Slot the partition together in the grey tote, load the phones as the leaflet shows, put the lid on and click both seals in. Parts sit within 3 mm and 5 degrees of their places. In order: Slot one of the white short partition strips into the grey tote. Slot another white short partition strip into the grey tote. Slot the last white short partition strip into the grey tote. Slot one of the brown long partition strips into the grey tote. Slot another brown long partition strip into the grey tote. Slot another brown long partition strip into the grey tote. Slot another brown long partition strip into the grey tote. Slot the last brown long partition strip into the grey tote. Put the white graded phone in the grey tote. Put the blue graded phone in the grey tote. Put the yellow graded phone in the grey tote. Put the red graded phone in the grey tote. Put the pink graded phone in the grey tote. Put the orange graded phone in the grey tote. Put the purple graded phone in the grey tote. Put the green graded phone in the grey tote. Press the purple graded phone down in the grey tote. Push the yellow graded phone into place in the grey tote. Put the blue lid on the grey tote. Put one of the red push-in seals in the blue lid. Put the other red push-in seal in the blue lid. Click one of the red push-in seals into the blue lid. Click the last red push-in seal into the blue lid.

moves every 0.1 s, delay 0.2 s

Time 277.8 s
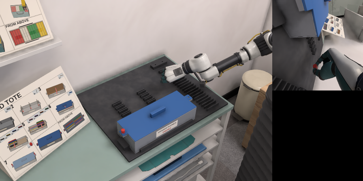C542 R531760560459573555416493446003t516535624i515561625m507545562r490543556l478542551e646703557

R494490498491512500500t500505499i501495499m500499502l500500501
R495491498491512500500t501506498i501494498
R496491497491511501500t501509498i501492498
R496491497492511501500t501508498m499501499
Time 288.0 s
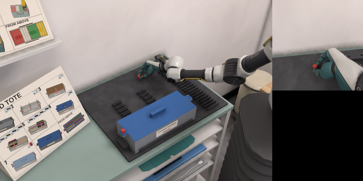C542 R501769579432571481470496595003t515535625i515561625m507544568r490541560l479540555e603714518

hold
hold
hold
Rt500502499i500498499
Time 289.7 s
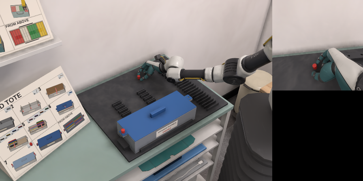C542 R501770579432571481470496595017t515524625i516569625m506544573r490541565l478540559e603714518

R501494499
R501488499
R501482499r500500501
R501480498
R500479498
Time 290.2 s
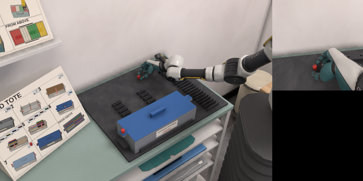C542 R501767579432571481470496595017t515524625i515569625m506543574r490540566l478539559e604714519

R500482498
R500485499
hold
hold
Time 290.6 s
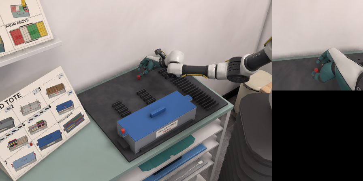C542 R501761579432571481470496595017t515524625i515569625m506543574r490540566l478539559e607714521

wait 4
R501498498
hold
hold
hold
R499499499503499497500
R498500499506497494500
R496500500508496491500
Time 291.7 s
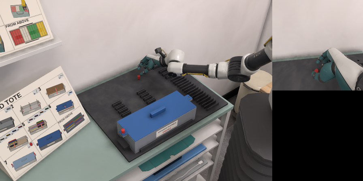C542 R501760579432571481470496595017t515524625i515569625m506543574r490540566l478539559e608713521

R495500500508495489500
R495500500509495488500
R495500499509494488500
R496501499508494489500
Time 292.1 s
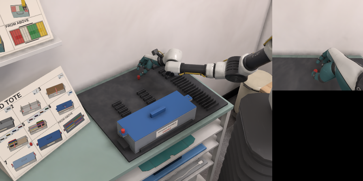C542 R500761580441579485465492593017t515524625i515569625m506543574r490540566l478539559e605713521

R496499499507494489500
R498499499506495490500
R498498499506496492500
hold
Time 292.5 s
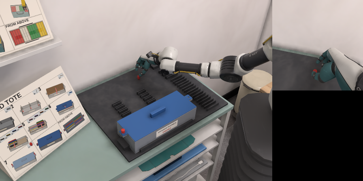C542 R498762580454588489456488589017t515524625i515569625m506543574r490540566l478539559e599711519

R500498498501499498500
hold
hold
hold
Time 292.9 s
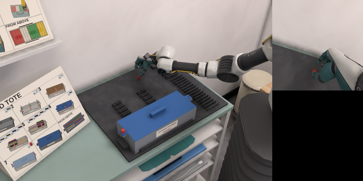C542 R498762580461592492452487586017t515524625i515569625m506543574r490540566l478539559e596711519

R500498499503498497500
R499498498505496493500
R498497497506494490500
R498497497506493489500
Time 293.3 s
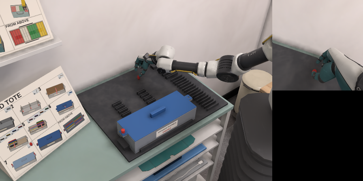C542 R498762580464593493450487585017t515524625i515569625m506543574r490540566l478539559e596711519

R498496497506492488500
R499496497506492488500
R499494497506492488500
R500494497505492488500
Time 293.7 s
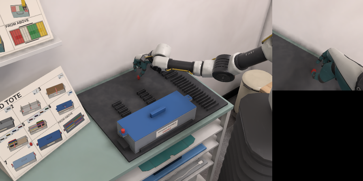C542 R497762579478598498440488579017t515524625i515569625m506543574r490540566l478539559e591709518

R501491497504493490500
R503491498503494492500
R503494499502496495500
R502496499
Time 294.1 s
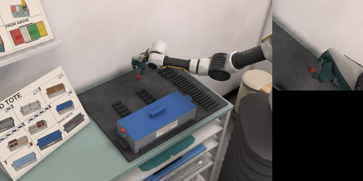C542 R498760579493600503431493572017t515524625i515569625m506543574r490540566l478539559e586706517

hold
hold
hold
R501500499t500504499i500497499
R501503499t501514497i502488497m500500498r500500498l501500499
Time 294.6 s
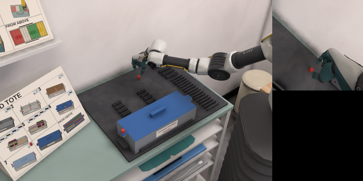C542 R498760579496600504429494570017t515524625i515569625m506543574r490540566l478539559e586706517

R501505499t501506499i501495499m500500501r500500499l501500500
R501505499t501514496i502487497m500500498r500500498l501500498
R501504499t499493502i498506502m500500501r500500501l500500501
R501503499t499492502i499507502m500500501
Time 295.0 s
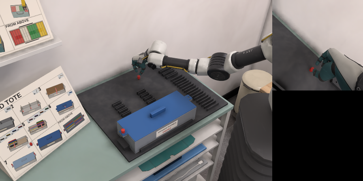C542 R498762579496600504429494570005t516533623i516562623m506543573r490540565l479539559e585706517

hold
hold
hold
hold
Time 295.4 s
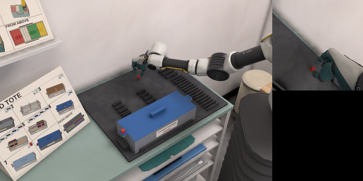C542 R498763579496600504429494570014t515527624i516567625m506543574r490540566l479539560e585706516

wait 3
R501497499
hold
hold
R502503499501501500500
R502508499
R502512498
R502510498
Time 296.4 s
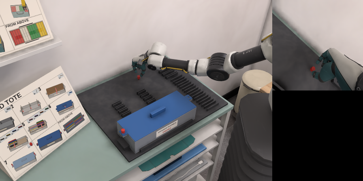C542 R498764579496600504430494571014t515526624i516567625m506543574r490540566l479539560e585706516

R502506498
hold
hold
hold
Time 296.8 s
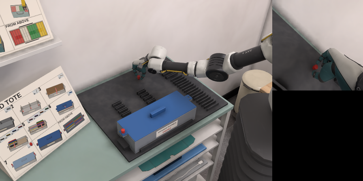C542 R499768579496600505430494571014t515526624i516567625m506543574r490540566l479539560e583706515

Rt500506500i500496500
hold
Rt500506500i500496500
R501498499i500495500
Rt500505499i500495499
Rt502519494i503482494m500500497r500500498l500500498
